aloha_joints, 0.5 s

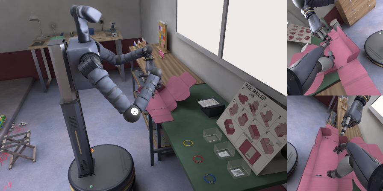R joints 35 32 -39 113 67 -82 -20, 446 -69 887, -5 3 -100, 28 96 1, 70, tips 15 4 125, 24 89 126, 6 89 125, -10 40 66, -21 39 60. L joints 41 36 -35 104 81 -90 -45, 469 135 904, 0 2 -100, 3 100 2, 0, tips 25 -84 87, 27 -144 96, 5 -40 64, -10 -37 59, -21 -38 55. Torso joints 682. Base. Camera 132 -1385 1601, 16 87 -47, 98 -21 -6
[0.707, 0.631, -0.619, 1.815, 1.421, -1.571, -0.785, 0.00, 0.025, -0.084, 0.087, 0.027, -0.144, 0.096, 0.005, -0.040, 0.064, -0.010, -0.037, 0.059, -0.021, -0.038, 0.055, 0.610, 0.556, -0.674, 1.970, 1.174, -1.423, -0.342, 0.73, 0.015, 0.004, 0.125, 0.024, 0.089, 0.126, 0.006, 0.089, 0.125, -0.010, 0.040, 0.066, -0.021, 0.039, 0.060, 0.682, 0.000, 0.000, 0.000]

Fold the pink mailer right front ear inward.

[0.725, 0.598, -0.623, 1.853, 1.404, -1.561, -0.692, 0.00, 0.026, -0.084, 0.088, 0.027, -0.144, 0.097, 0.005, -0.040, 0.064, -0.010, -0.037, 0.058, -0.021, -0.038, 0.055, 0.471, 0.713, -0.497, 2.035, 1.279, -1.386, -0.135, 0.74, 0.015, 0.004, 0.125, 0.024, 0.090, 0.126, 0.006, 0.090, 0.125, -0.010, 0.040, 0.066, -0.021, 0.039, 0.059, 0.682, 0.000, 0.000, 0.000]
